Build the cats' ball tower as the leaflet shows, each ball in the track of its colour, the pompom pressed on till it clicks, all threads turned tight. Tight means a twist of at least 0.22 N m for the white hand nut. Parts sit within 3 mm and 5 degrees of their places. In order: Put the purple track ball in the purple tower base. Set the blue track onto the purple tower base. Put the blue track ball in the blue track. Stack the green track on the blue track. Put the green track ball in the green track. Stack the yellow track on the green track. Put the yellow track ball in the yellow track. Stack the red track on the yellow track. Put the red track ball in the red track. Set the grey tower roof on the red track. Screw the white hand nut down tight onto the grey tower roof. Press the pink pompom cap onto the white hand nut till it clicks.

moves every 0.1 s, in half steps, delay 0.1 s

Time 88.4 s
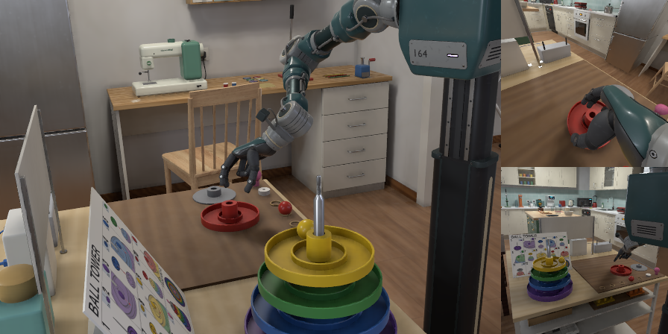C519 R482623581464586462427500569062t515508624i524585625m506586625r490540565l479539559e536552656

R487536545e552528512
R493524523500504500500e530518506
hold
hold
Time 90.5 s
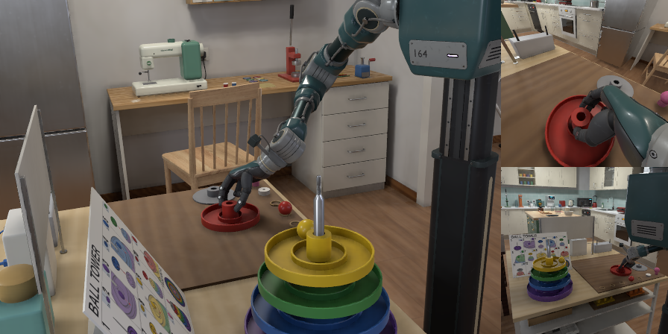C519 R478639589461585465432500574036t515520624i524572625m506571625r490540565l479539559e547564654

Rt502528492i498487497m499488496l501500497
Rt502528491i498485496m499486495r500500497
Rr500500497l501501497
R501494499e490490502
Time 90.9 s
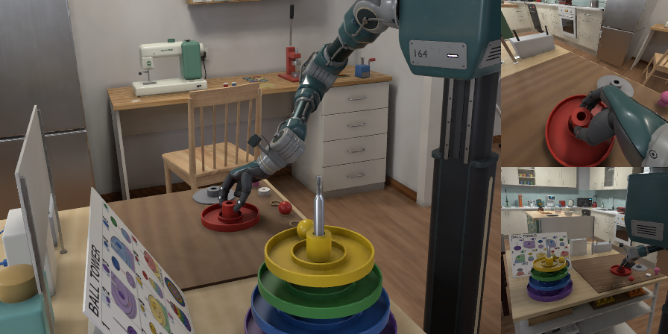C519 R478639589461585464432500574033t515523624i523571625m506571625r491540562l479539556e547564654

R505468491500498500500r499500497l500500498
R508438480500494500500l500500498
R514420458500488500500r500501497l500500498
R521416438500480500500e466468504
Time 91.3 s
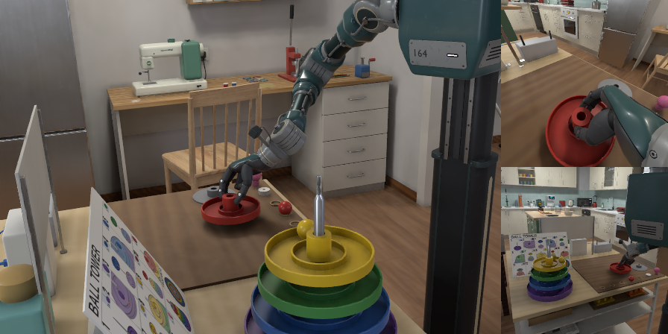C519 R479631586462585463430500572033t515523624i523571625m506571625r490540559l479540553e545561655

R526420424500476500500e463478496
R529426418501474501500r499501499l500501499e465490488
R530432414500474500500e471506479
R530434411499474501500e475516471
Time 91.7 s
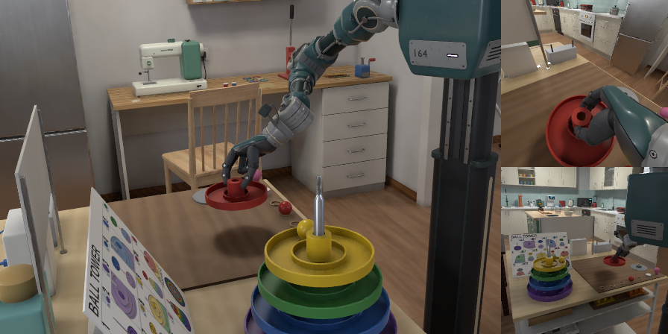C519 R485614568470585457418500557033t515523624i523571625m506571625r490541557l479541552e537558652

R531438409499474501500r500501499l500501499e476526464
R531438409499474501500e474530457
R531438409500474500500
R531436409500472500500
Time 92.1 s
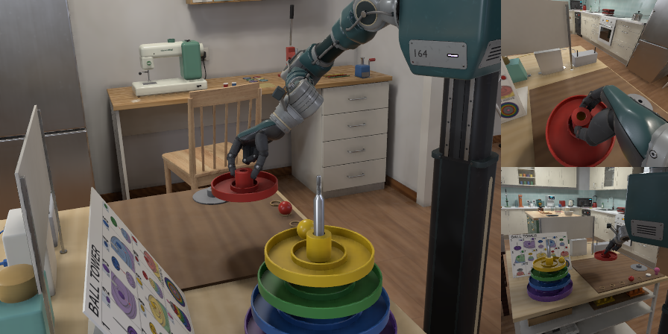C519 R491602549478585453409500542033t515523624i523571625m506571625r490542556l478542551e532565643

R531436409499472501500
R532436411499474501500
R532436411499474501500e465528420
R532434411499474501500e462520414
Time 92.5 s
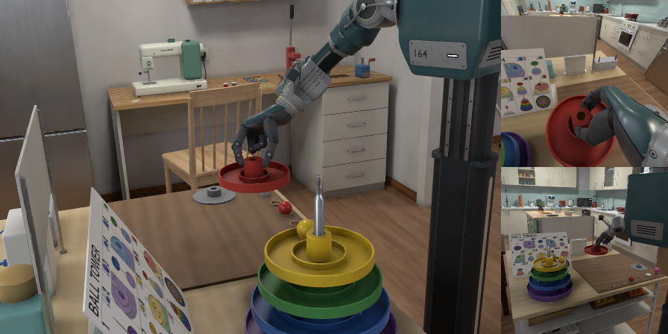C519 R498590530487585449403500524033t515523624i523571625m506571625r490542556l478542551e526573627

R531432412500474500500
R533434413500474500500
R533434413500474500500
R533436413499474501500
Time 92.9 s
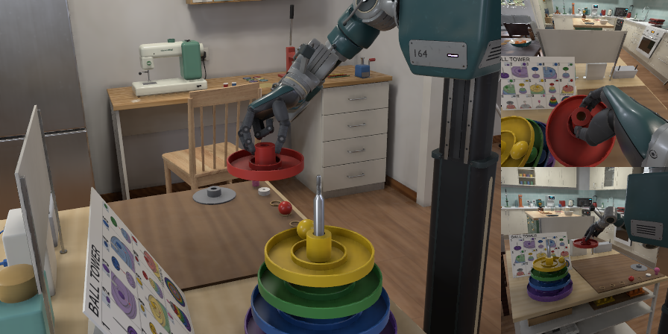C519 R503578514495585448400500509033t515523624i523571625m506571625r490542556l478542551e520576612

R532438411499474501500e471488398
R534442409499474501500e474482398
R535444405500474500500e479478398
R536450403500474500500
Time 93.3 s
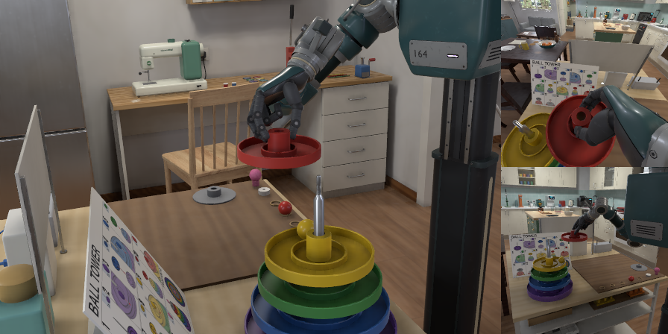C519 R510565493506585448401500488033t515523624i523571625m506571625r490542556l478542551e513574584

R541462402499474501500
R542478400499474501500
R539492406499478501500
R536502416500484500500
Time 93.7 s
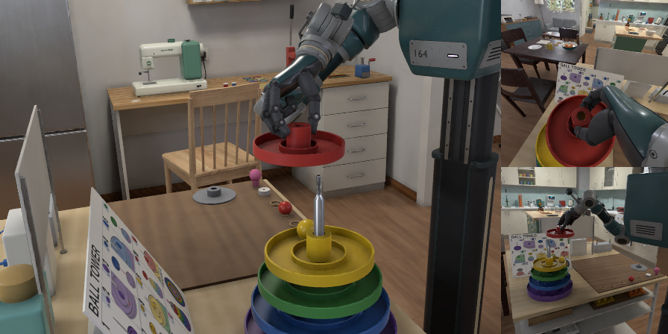C519 R517560475514585450404500472033t515523624i523571625m506571625r490542556l478542551e514570570

R529510432500490500500e513492455
R524510446e511494467
R514506470497498500500
hold
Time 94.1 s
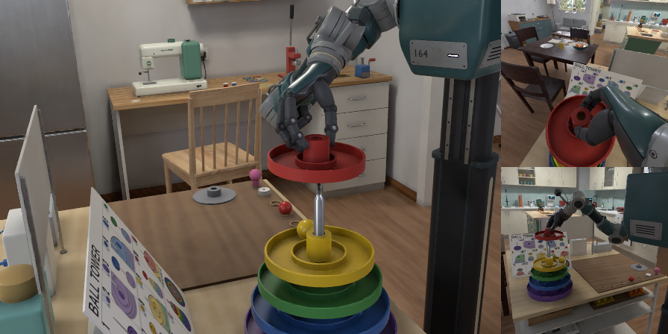C519 R522562462518585451406500466033t515523624i523571625m506571625r490542556l478542551e517568559

hold
hold
hold
R503500500
R503504500
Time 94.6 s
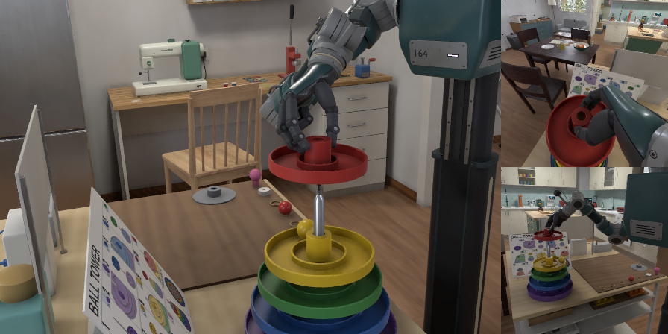C519 R522562461518585450406500466033t515523624i523571625m506571625r490542556l478542551e517569558

R503510500499500499500
R503518500497500497500
R503522500
R503526500
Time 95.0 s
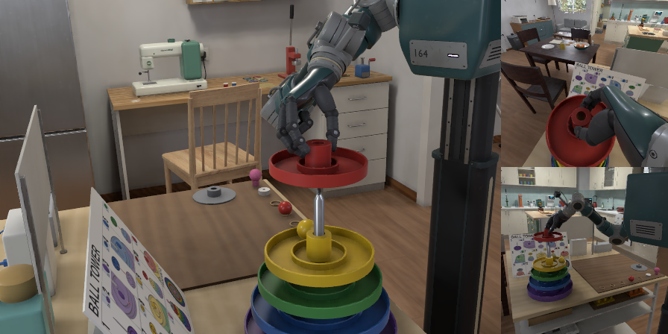C519 R522564461519584449406501466033t515523624i523571625m506571625r490542556l478542551e518570560

R503534500
R504542501
R506548503
R504552501
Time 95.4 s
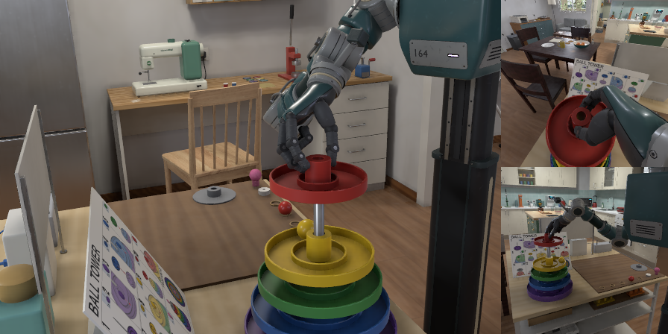C519 R522571461519584449406501466033t515523624i523571625m506571625r490542556l478542551e519573563

R504558501
R504562501
R504560501499500499500
R503552503
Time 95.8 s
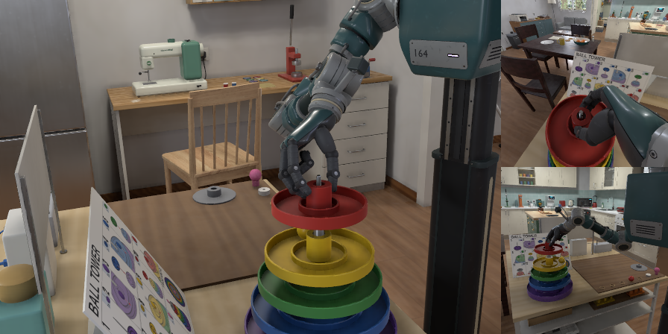C519 R522585462519584449406501466033t515523624i523571625m506571625r490542556l478542551e523579569

R503540503
R503524503
R504510501
hold
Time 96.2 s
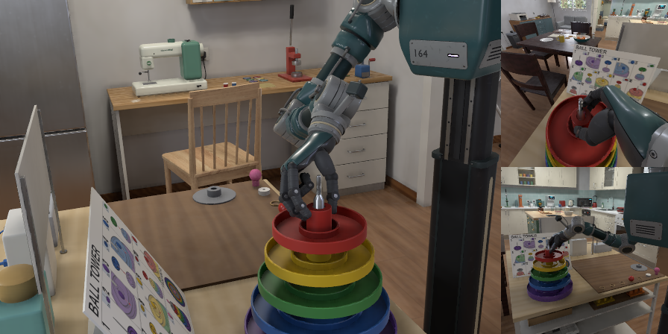C519 R522592462520583449406501466033t516523624i523571625m506571625r490542556l478542551e525581572

hold
Rt501514497i499492499m500493498
R504500501t499500500i500499500m500499500
Rt500499500i500501500m500501500
Rt500498500i500501500m500501500
Rt500498500i500502500m500502500
Rt500498500i500502500m500502500
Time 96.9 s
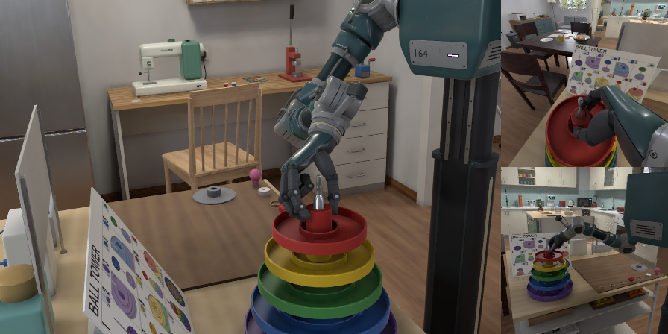C519 R523592462519584449406501466038t516520624i524574626m506574625r490542556l478542551e525581572

Rt500492500i500508500m500508500r500500503l500499503
R503498500t499493500r500499503
Ri500504500m500505500r500498507l501498506
Rm500501500
Rl500500503
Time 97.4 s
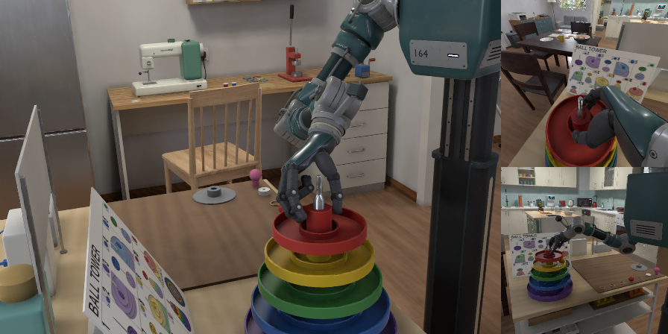C519 R523592462520584449406501466052t515514624i524581626m506581625r490541560l478540554e525581572

Rr500500502l500500502
R500496506t500498500i500502500m500502500r500500502l500500502
R495482533501504501500t500497500i500503500m500503500r500500502l501499502
R486472566501510501500r500500502
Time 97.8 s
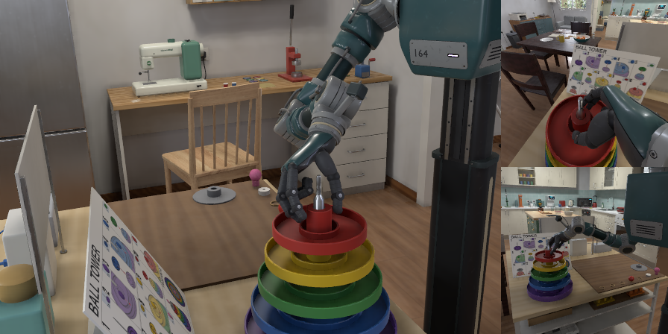C519 R522591463519584449406501466054t515512624i524581626m506581625r490540564l478539559e525581573

R483476596503520500500e486502560
R485490608504526498500e492506568
R490506612506530497500e504510573
R493520609507532498500e512512579
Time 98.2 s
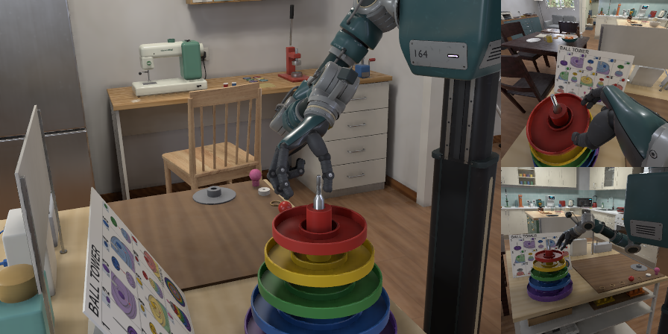C519 R519587482512585448402502480058t515510624i524583626m506583625r490540566l479539559e523583587

R495532609507532498500e520510583
R497540608507532498500e523508585
R497544605506532497500e525504588
R497546605506532497500e525496588
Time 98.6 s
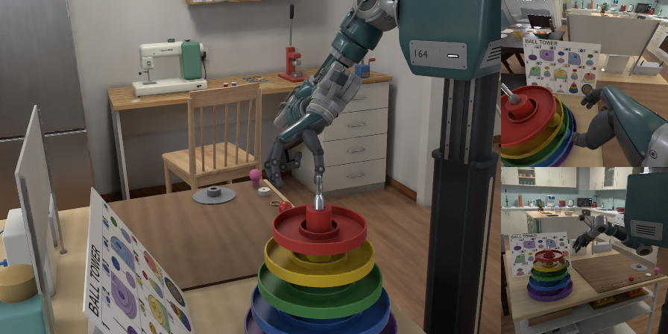C519 R517594505502587450400503502058t515510624i524583626m506583625r490540566l479539559e528585605

R495548604507532498500e528492588
R496550602507532498500e528488585
R496550602507532498500e530482584
R498548603507532498500e527474584
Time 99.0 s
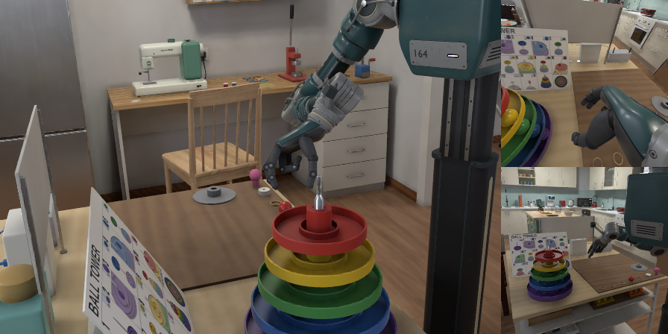C519 R516604526492589454403504524058t515510624i524583626m506583625r490540566l479539559e534582622

R499544605507532498500e527468581
R499540605507532498500e525464577
R502538605507532498500e523458575
R502538605507532498500e522454571
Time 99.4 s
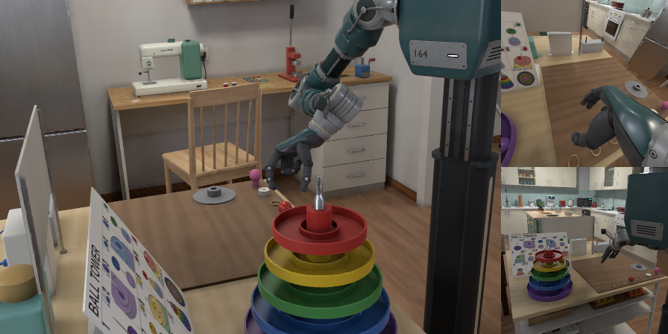C519 R515611546484590460410503543058t515510624i524583626m506583625r490540566l479539559e538577635

R502538605507532498500e519450568
R502540605507532498500e516448563
R502542605507532498500e514446556
R502542602506532497500e515448549
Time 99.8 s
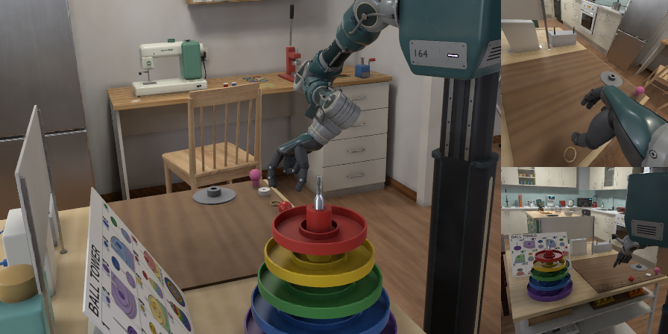C519 R515620571476592469423502564058t515510624i524583626m506583625r490540566l479539559e543565651

R502542593506528497500e533462544
R502542581506522500500e551478539
R503542562506514500500e557492527
R502540542503508500500
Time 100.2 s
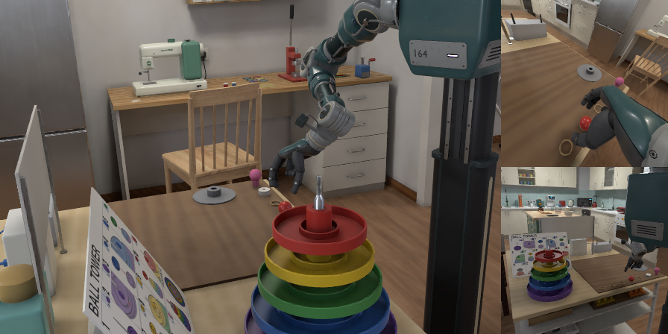C519 R515629590472593477436500577058t515510624i524583626m506583625r490540566l479539559e551559659

R501526520
hold
R500500497
hold
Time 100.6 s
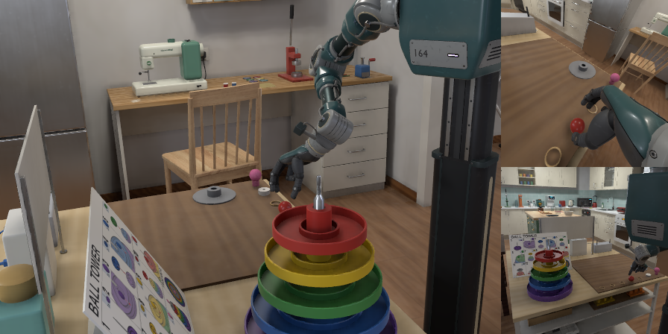C519 R515633594472593478437500578058t515510624i524583626m506583625r490540566l479539559e554559660

hold
hold
hold
R500500497
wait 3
R505524494t500506500i500495500m500495500
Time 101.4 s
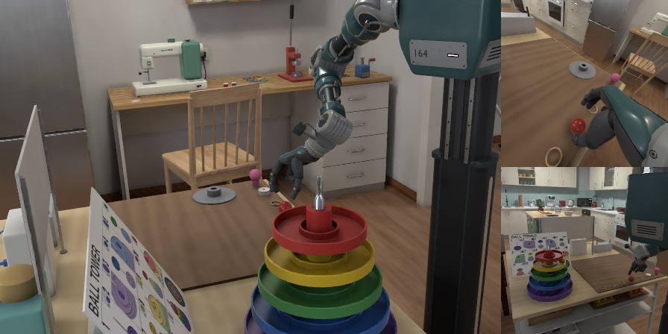C519 R515633594472593478437500578058t515510624i524583626m506583625r490540566l479539559e553559659

R510548492
R510554492m500495500
R504540496t500504500i500495500m500495500
R501522499t500504500i500495500m500495500
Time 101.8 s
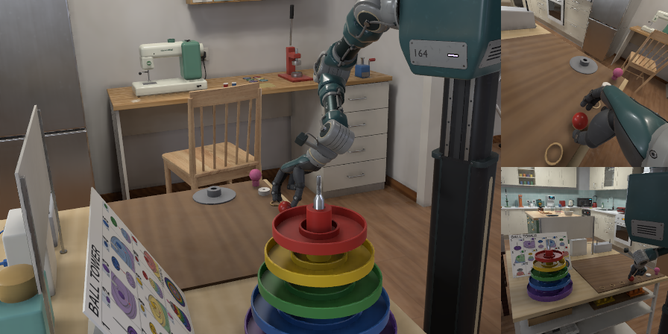C519 R516641593472593478437500578047t515516624i524579626m506578625r490540566l479539559e557565657

Ri500494500m500495500
Rt500504500i500494500m500495500
R501500499t500504500i500494500m500495500
Ri500494500m500495500
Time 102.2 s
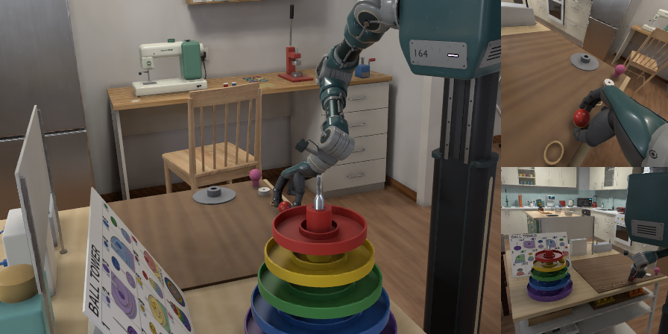C519 R516643593472593478437500578038t515519624i524572626m506573625r490540566l479539559e558565657

Rt500504500i500494500m500495500
Rt500499500i500498500m500499500
Rt500506499i500496499m500497499r500500499
Rt501511498i499494498m500495498r500500497l500500498
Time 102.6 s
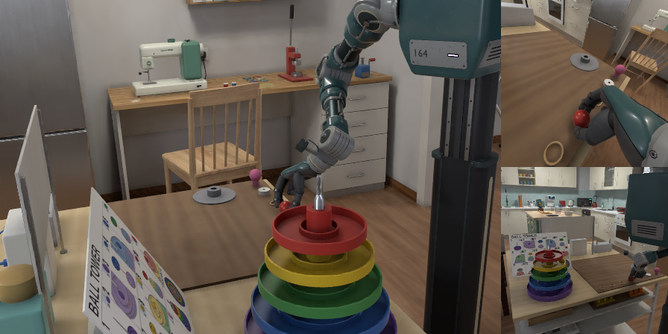C519 R516643593472593478437500578032t515521624i524568626m506570626r490540566l479539559e558565657

Rt501515497i499492498m500493498l501500497
Rm500494498r500500497
Rt501514497i499491498m500492498r500500497l501501497
Rr500500497
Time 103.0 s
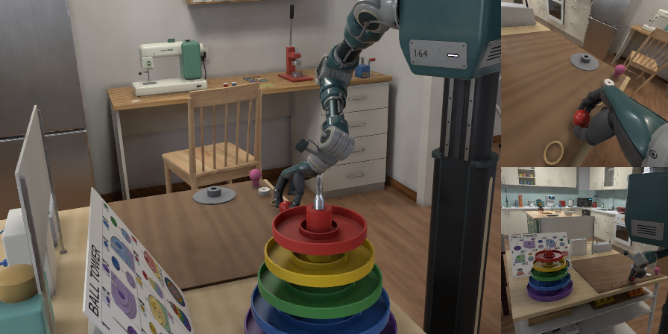C519 R516643593472593478437500578030t515523624i524568626m506569625r490540563l479539557e558566656

Rr500500497l500500498
R501494496t502514497r500500497l500500498
R502468480500496500500e483492501
R500440462500490500500r500501498l500501498e474492498
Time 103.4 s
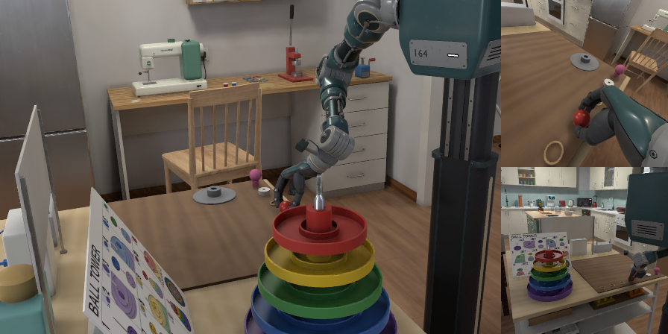C519 R516643593472593478437500578030t515523624i524568626m507569626r490540560l479539554e558565656

R498426436499480501500e468500490
R499428418499472501500e469512480
R500434405499468501500r499501499l500501499e467524468
R501438401500468500500e468532458
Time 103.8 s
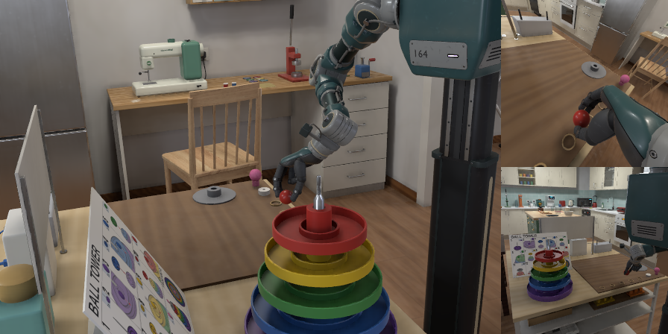C519 R516628579476593473426500567030t515523624i524568626m507568626r490541558l479540552e551568653

R501442398500466500500e469538451
R501446398499466501500r500501499l500501499e469540445
R501448398499466501500e467540438
R504446398499468501500e467538432
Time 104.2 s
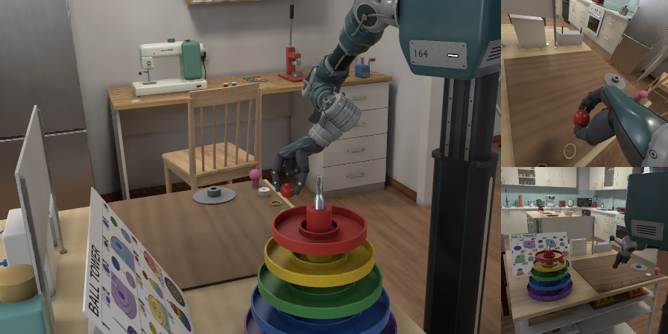C519 R516618560482593469414500551030t515523624i524568626m507568626r490542557l478541552e546574644

R504446398499466501500e465534425
R505446399499466501500e464532421
R507442401499466501500e462526417
R508440402499468501500e463520413
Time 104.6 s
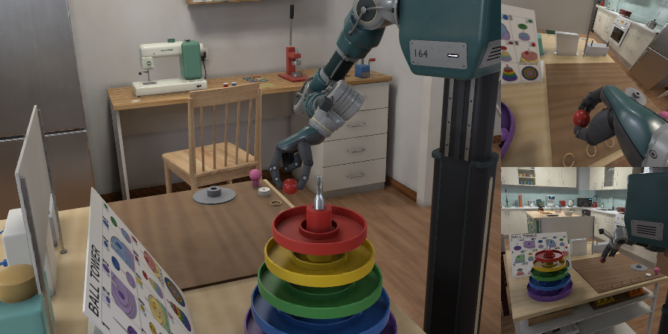C519 R516608539489593465405500530030t515523624i524568626m507568626r490542556l478542551e539583628

R509444400499468501500e464514408
R511448399499466501500e464510405
R511452396499466501500e466504404
R509454395499466501500e469496407
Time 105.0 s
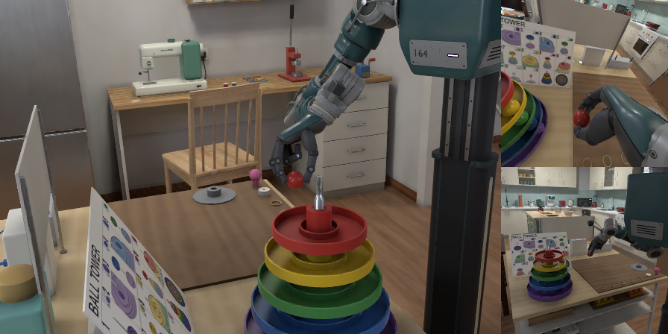C519 R518597518498593464400500507030t515523624i524567626m507568626r490542556l478542551e532586608

R510456393499468501500e473490408
R510460393499468501500e476486411
R510468393499468501500e480482415
R509476398497470500500e484482423
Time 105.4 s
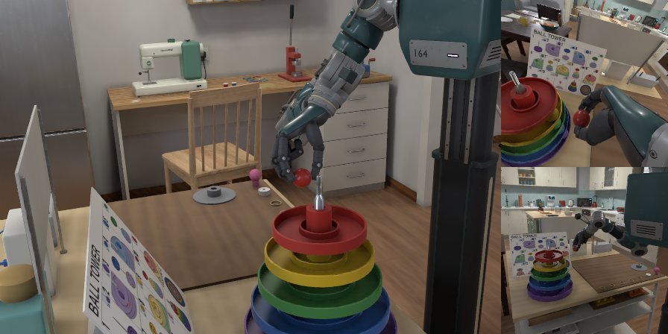C519 R519587494507593464402500481030t515523624i524567626m507568626r490542556l478542551e525584583

R510490409497478500500e493486437
R508510426497486500500
R506530454500492500500
R503544481
